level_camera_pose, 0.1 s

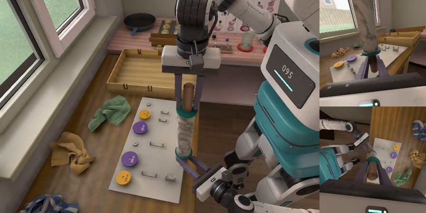R 64 431 417, 1 100 0, -99 1 16, 37. L 65 722 418, -60 18 78, 80 0 61, 27. Base. Camera 808, -2 73 69, 100 3 0
R516608354501600500401501516037 L516680354440518578580500561027 B500500500

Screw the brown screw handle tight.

R516608354500600500405500470037 L516680354440517578580500561014
